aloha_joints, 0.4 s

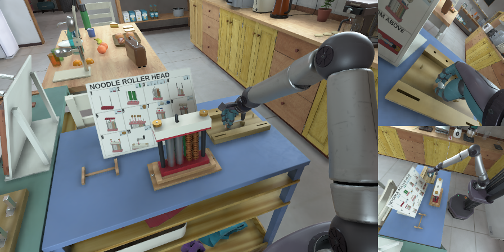R joints 18 45 14 88 -18 8 7, 683 -54 36, 5 1 -100, 100 -1 5, 11, tips 15 33 124, 24 58 126, 6 61 125, -10 41 59, -21 38 54. Torso joints 605. Base. Camera -16 361 645, 75 -25 -61, -34 -94 -3
[0.316, 0.783, 0.252, 1.543, -0.322, 0.145, 0.119, 0.12, 0.015, 0.033, 0.124, 0.024, 0.058, 0.126, 0.006, 0.061, 0.125, -0.010, 0.041, 0.059, -0.021, 0.038, 0.054, 0.605, 0.000, 0.000, 0.000]

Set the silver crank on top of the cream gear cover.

[0.345, 0.721, 0.294, 1.535, -0.310, 0.222, 0.104, 0.00, 0.017, 0.053, 0.117, 0.022, 0.048, 0.122, 0.005, 0.051, 0.121, -0.010, 0.041, 0.058, -0.020, 0.038, 0.054, 0.605, 0.000, 0.000, 0.000]
